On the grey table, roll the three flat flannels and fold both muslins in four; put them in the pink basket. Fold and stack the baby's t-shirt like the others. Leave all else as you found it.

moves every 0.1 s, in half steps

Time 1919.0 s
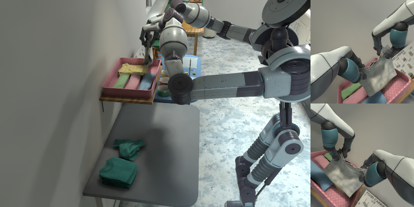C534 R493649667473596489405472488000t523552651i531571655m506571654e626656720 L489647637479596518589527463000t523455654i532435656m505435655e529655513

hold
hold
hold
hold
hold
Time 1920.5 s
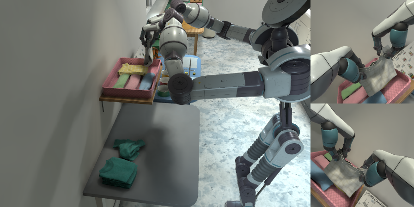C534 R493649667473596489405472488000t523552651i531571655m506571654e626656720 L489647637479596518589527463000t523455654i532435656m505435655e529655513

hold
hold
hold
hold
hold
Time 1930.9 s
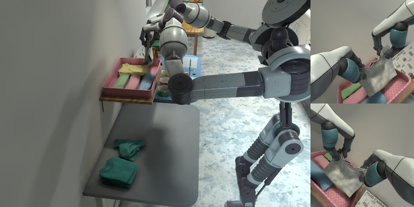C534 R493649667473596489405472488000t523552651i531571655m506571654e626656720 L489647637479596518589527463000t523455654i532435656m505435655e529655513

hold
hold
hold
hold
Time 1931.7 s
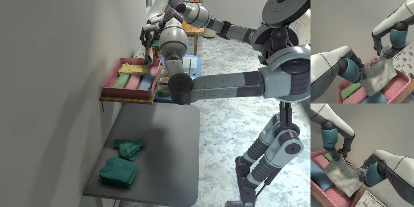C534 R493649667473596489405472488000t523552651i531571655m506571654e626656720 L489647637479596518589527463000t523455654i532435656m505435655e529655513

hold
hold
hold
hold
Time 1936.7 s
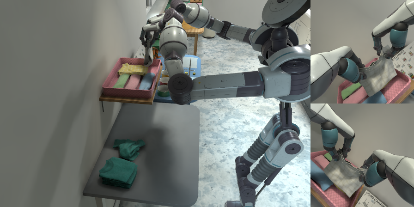C534 R493649667473596489405472488000t523552651i531571655m506571654e626656720 L489647637479596518589527463000t523455654i532435656m505435655e529655513

hold
hold
hold
hold
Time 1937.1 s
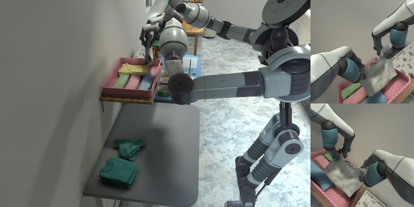C534 R493649667473596489405472488000t523552651i531571655m506571654e626656720 L489647637479596518589527463000t523455654i532435656m505435655e529655513

hold
hold
hold
hold
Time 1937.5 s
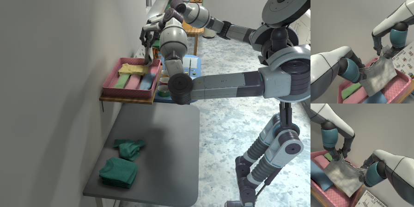C534 R493649667473596489405472488000t523552651i531571655m506571654e626656720 L489647637479596518589527463000t523455654i532435656m505435655e529655513

hold
hold
hold
hold
hold
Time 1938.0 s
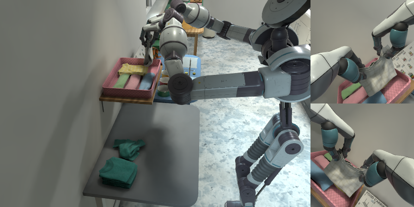C534 R493649667473596489405472488000t523552651i531571655m506571654e626656720 L489647637479596518589527463000t523455654i532435656m505435655e529655513

hold
hold
hold
hold
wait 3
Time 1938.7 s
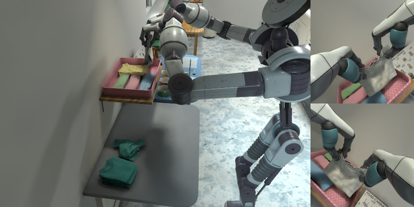C534 R493649667473596489405472488000t523552651i531571655m506571654e626656720 L489647637479596518589527463000t523455654i532435656m505435655e529655513

hold
hold
hold
hold
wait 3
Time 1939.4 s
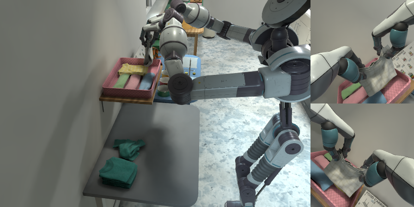C534 R493649667473596489405472488000t523552651i531571655m506571654e626656720 L489647637479596518589527463000t523455654i532435656m505435655e529655513

hold
hold
hold
hold
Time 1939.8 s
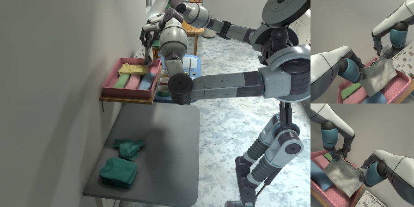C534 R493649667473596489405472488000t523552651i531571655m506571654e626656720 L489647637479596518589527463000t523455654i532435656m505435655e529655513

hold
hold
hold
hold
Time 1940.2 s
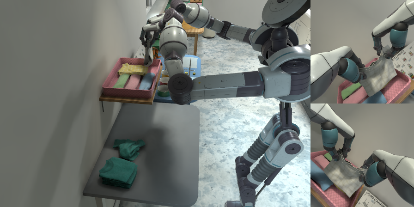C534 R493649667473596489405472488000t523552651i531571655m506571654e626656720 L489647637479596518589527463000t523455654i532435656m505435655e529655513

hold
hold
R512500499500500498500 L512500497e500494494
R524498496 L522500496
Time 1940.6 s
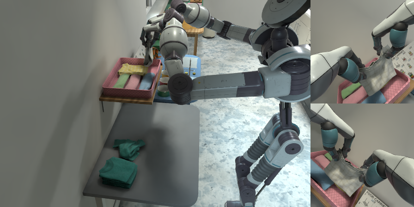C534 R495649667474596489404473488000t523552651i531571655m506571654e626656720 L490648637479596518589527463000t523455654i532435656m505435655e529654513

R530496496500500498500 L530498496500500498500
R532498496 L532500496498500496500
R530498498500500496500 L530500496
R528498498 L526500496498500498500
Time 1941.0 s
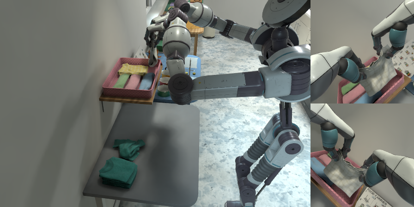C534 R501649666476596488404474489000t523552651i531571655m506571654e631654721 L497647636480596518589525463000t523455654i532435656m505435655e529654513

R528498496e523484508 L526502496
R530500496500500498500 L528502496498500496500
R530500496500498496500 L530504496e498490494
R530502496 L530504496e497482488
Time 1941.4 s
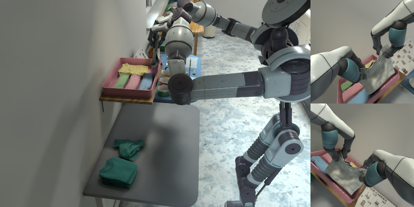C534 R506649665477597488404476488000t523552651i531571655m506571654e635652723 L502648635481597517590524462000t523455654i532435656m505435655e529655513

R528504496502500498500 L528508496500502498500e497480486
R528508496502500498500 L526512496498502496500e497484488
R526510496500500496500 L526512496498500496500e497490492
R526510496 L524512496498500496500e500498496
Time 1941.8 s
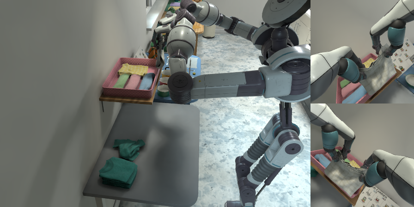C534 R512651664479597489403478488000t523552651i531571655m506571654e641650724 L508651634483597516590522462000t523455654i532435656m505435655e529651510

R524512498500500496500 L524514496e498498494
R522512498 L520514497500500496500e497490490
R518516497 L518520497e497486488
R514516499500500498500 L514520497498500498500e499486488
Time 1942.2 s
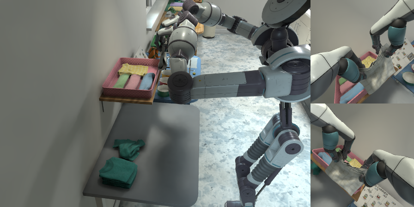C534 R516654663480597489403479488000t523552651i531571655m506571654e645649725 L512654634485598516590520462000t523455654i532435656m505435655e528650508

R510522499500500496500 L512526499498500498500e499498492
R508524499 L508530499498500496500
R504526500502500496500 L504532498
R504522500 L502528498
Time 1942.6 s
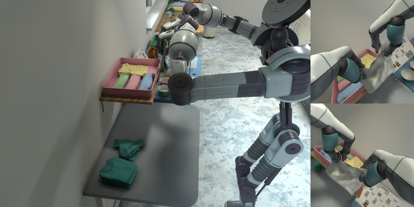C534 R518659663483598489402481488000t523552651i531571655m506571654e647649726 L514660634486598515591518462000t523455654i532435656m505435655e528651507

R502524500 L502528498500500498500
R502526500500500498500 L502530498498500496500
R500526502 L500530500
R496524502 L496530500
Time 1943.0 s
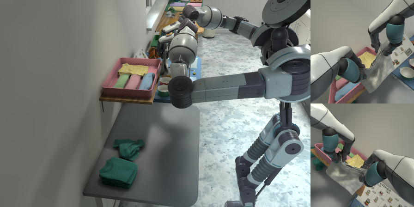C534 R518664663484598489402482488000t523552651i531571655m506571654e648649726 L514666634488598514591517462000t523455654i532435656m505435655e529655507

R492526505 L492530501
R490526503 L490530501
R488526503 L490530501e501512490
R488524503 L488528499
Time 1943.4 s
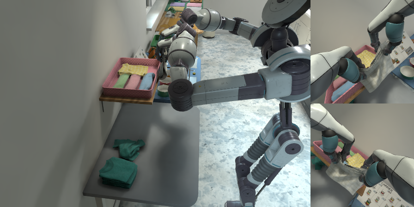C534 R516669663484598489402483488000t523552651i531571655m506571654e648651725 L512672634488598514591516462000t523455654i532435656m505435655e529658506

R486522503 L486524499
R484520505 L484522501
R480516505 L480518501500500502500
R478512506500500502500 L478516502
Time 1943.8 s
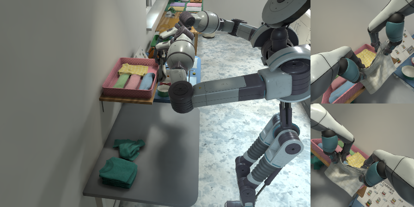C534 R513673664484598489402482488000t523552651i531571655m506571654e646653725 L509676634488598514591517462000t523455654i532435656m505435655e530660505

R474508506 L474512502502500502500
R474506506500500502500 L472508502502500502500
R472504506500500504500 L470506502500500504500
R470502506 L470506502
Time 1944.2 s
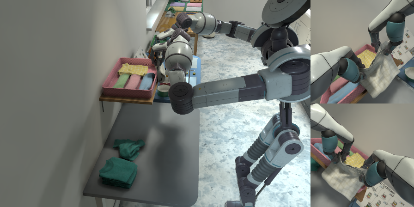C534 R507675665482598489403481488000t523552651i531571655m506571654e642656724 L503677635486598515591519462000t523455654i532435656m505435655e530661505

R470502506500500504500 L470504504500500504500e500496496
R468500506 L470504502e500494496
R468498508 L468500502
R468498506 L466502502
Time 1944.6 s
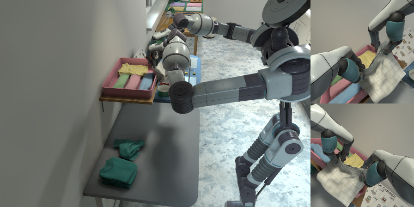C534 R501675665481598489403480488000t523552651i531571655m506571654e638658722 L497678636485598515590520462000t523455654i532435656m505435655e530661505

R466498506 L466500502
R466496508 L466500502
R464494508 L466498504
R466494508 L466498504
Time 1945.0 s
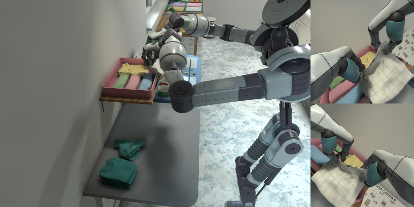C534 R494674666481598489403480488000t523552651i531571655m506571654e631661720 L490677637485598515590520462000t523455654i532435656m505435655e530660506

R466496506 L466496502
R468496506e473500492 L466496502e498490500
R478496506 L478498500
R490496505
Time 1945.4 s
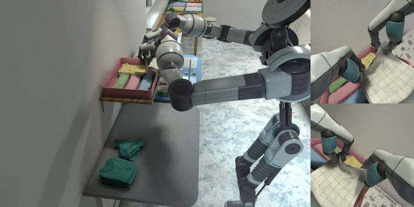C534 R489674667481598489403480488000t523552651i531571655m506571654e626662718 L485677638485598515590520462000t523455654i532435656m505435655e530659507

L498500498
hold
hold
hold
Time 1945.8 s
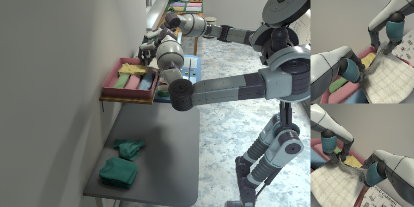C534 R489674667481598489403479488000t523552651i531571655m506571654e626662718 L485677638485598516590520462000t523455654i532435656m505435655e530659507

hold
hold
hold
hold
hold
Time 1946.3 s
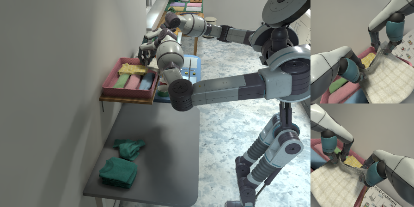C534 R489674667481598489403479488000t523552651i531571655m506571654e626662718 L485677638485598516590520462000t523455654i532435656m505435655e530659507

hold
hold
hold
hold
hold
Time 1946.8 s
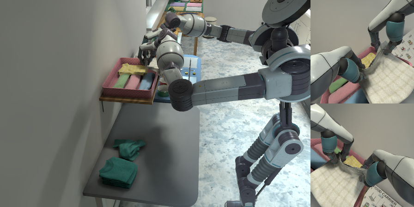C534 R489674667481598489403479488000t523552651i531571655m506571654e626662718 L485677638485598516590520462000t523455654i532435656m505435655e530659507

hold
hold
hold
hold
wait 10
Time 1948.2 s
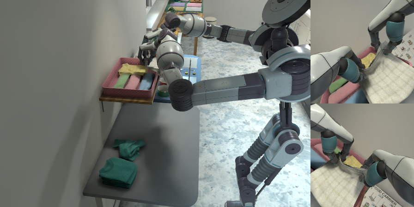C534 R489674667481598489403479488000t523552651i531571655m506571654e626662718 L485677638485598516590520462000t523455654i532435656m505435655e530659507

hold
hold
hold
hold
hold
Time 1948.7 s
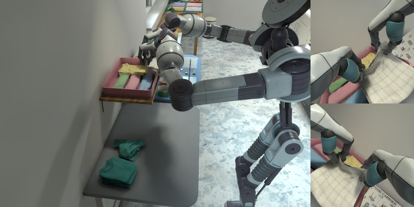C534 R489674667481598489403479488000t523552651i531571655m506571654e626662718 L485677638485598516590520462000t523455654i532435656m505435655e530659507

hold
hold
hold
hold
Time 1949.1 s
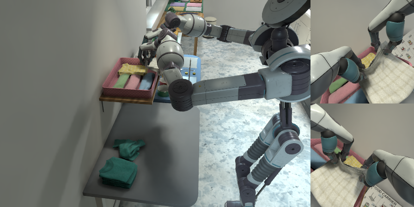C534 R489674667481598489403479488000t523552651i531571655m506571654e626662718 L485677638485598516590520462000t523455654i532435656m505435655e530659507

hold
hold
hold
hold
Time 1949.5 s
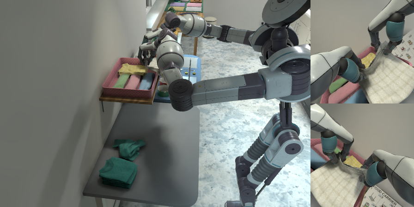C534 R489674667481598489403479488000t523552651i531571655m506571654e626662718 L485677638485598516590520462000t523455654i532435656m505435655e530659507

hold
hold
hold
hold
hold
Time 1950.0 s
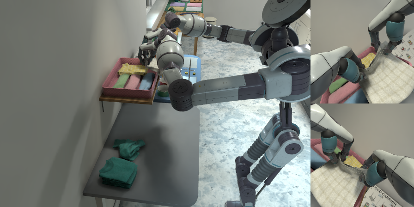C534 R489674667481598489403479488000t523552651i531571655m506571654e626662718 L485677638485598516590520462000t523455654i532435656m505435655e530659507

hold
hold
hold
hold
R488496505 L488496499
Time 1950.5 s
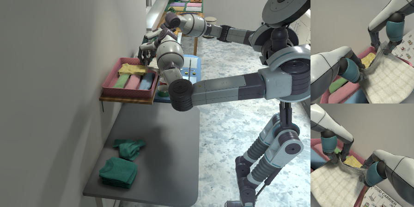C534 R489674667481598489403479488000t523552651i531571655m506571654e626662718 L485677638485598516590520462000t523455654i532435656m505435655e530659507

R476494506 L476494502
R468496506 L466492502
R466496506 L466494502
R468498508 L466492502
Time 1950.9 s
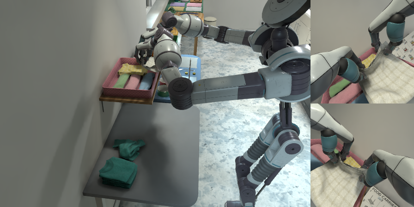C534 R483674668481598489403480488000t523552651i531571655m506571654e621663716 L479676638485598515590520462000t523455654i532435656m505435655e530658508

R470496506 L470492502
R472496506 L470494502
R470496506 L470496502
R468502506 L470498502e498490504
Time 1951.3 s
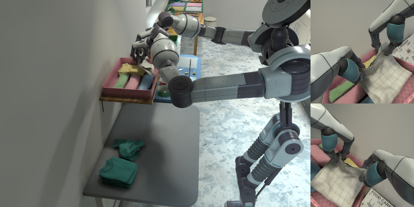C534 R477673669481598489403480488000t523552651i531571655m506571654e615664714 L473674639485598515590520462000t523455654i532435656m505435655e529657511

R468504506 L468500502500500500500
R470504506500500500500 L468502502
R470504506 L468502502
R472504506 L470502502500500500500
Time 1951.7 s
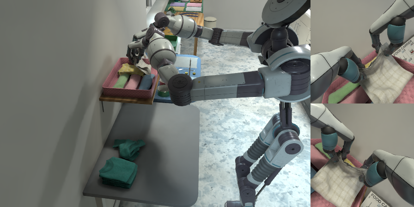C534 R471675670481598489403480488000t523552651i531571655m506571654e610665711 L467675640485598515590519462000t523455654i532435656m505435655e529655512

R472506506500500498500 L472502502
R472506506 L472504502500500498500
R472510506 L472506502
R474510506502500500500 L474508502
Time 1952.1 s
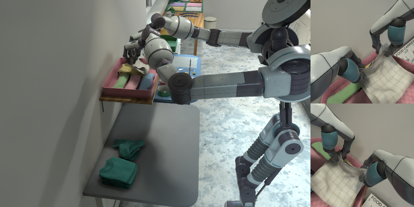C534 R465677670482598488403481488000t523552651i531571655m506571654e605665708 L461676641487598515591518462000t523455654i532435656m505435655e529655515

R476510506 L476508502498500500500
R476510506502502498500 L478510502498500498500
R478514506 L476510502
R478516506500500498500 L478512502e501494508
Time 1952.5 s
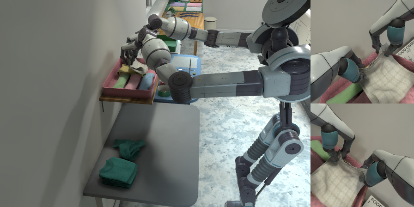C534 R461679671484598489402482488000t523552651i531571655m506571654e601666706 L457678641488598514591516462000t523455654i532435656m505435655e530655518

R480518505500500498500 L478514502500500498500
R480516505502500498500 L480514501
R482518505502500498500 L482516501498500498500
R482518503502500498500 L482516499498500498500
